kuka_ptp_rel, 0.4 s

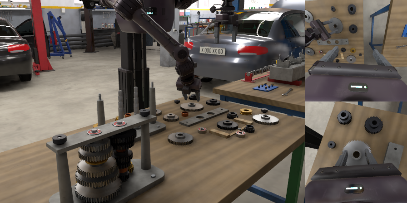R joints 81 16 -128 85 -26 21 -137, 383 41 53, -28 49 -82, 87 50 0, 53. L joints 130 46 -124 118 -74 21 157, 427 209 328, 0 0 -100, 0 100 0, 110. Torso joints 820. Base. Camera 1383 -868 439, -79 54 -29, 56 83 -1

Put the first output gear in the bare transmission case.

R: PTP_REL {A1 -3.14, A2 -1.87, A3 -0.94, A4 -4.32, A5 1.41, A6 0.46, A7 -1.36}
